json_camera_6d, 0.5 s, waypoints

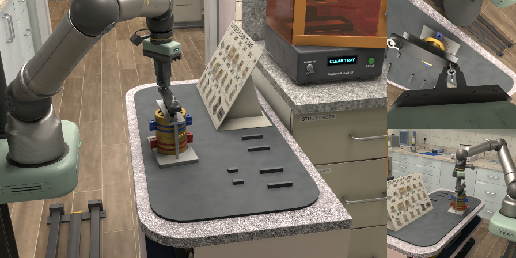R -87 -138 1515, 3 90 44, -74 -28 61, 18. Base. Camera 741, -3 -90 -44
{"arm": {"position": [-0.087, -0.138, 1.515], "rotation": [-0.669, 0.344, -0.659, -0.743, -0.278, 0.609], "gripper": 0.018}, "base": [0.000, 0.000, 0.000]}

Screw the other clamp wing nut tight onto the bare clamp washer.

{"arm": {"position": [-0.088, -0.137, 1.515], "rotation": [-0.978, -0.065, 0.198, 0.206, -0.435, 0.877], "gripper": 0.010}, "base": [0.000, 0.000, 0.000]}
